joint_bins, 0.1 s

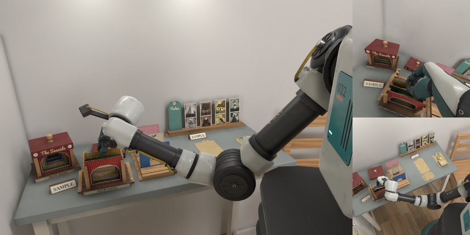R joints 31 0 83 -30 -77 68, 612 -309 112, 35 8 -93, 43 -90 9, 0, tips 15 41 124, 24 52 125, 6 53 125, -10 42 56, -22 41 51. Torso joints 364. Base. Camera 235 369 526, 18 -91 -38, -98 -19 -2

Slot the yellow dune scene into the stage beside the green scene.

129 129 127 129 128 128 0 127 122 130 129 131 129 128 130 129 128 128 128 128 128 128 128 128 128 128
